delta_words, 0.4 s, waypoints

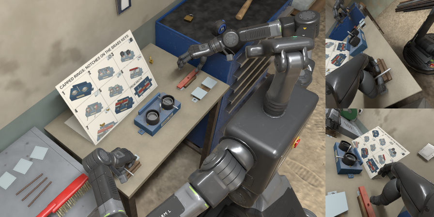R 122 1036 1052, -40 91 -6, -90 -41 -14, 68, tips 15 5 125, 24 88 126, 6 89 125, -10 40 66, -22 39 60. L -136 1141 597, 0 100 0, -63 0 -78, 6, tips 18 -32 106, 18 -62 108, 6 -44 74, -10 -40 66, -21 -39 59. Base. Camera 1157, 0 78 62, 100 0 0

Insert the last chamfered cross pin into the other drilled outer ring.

R right 0 close 1t500500500i500500500m501500500r500499499l501500499 L right 0 close 6t500498500i500507500m500500500r500500500l500500500 B500500500
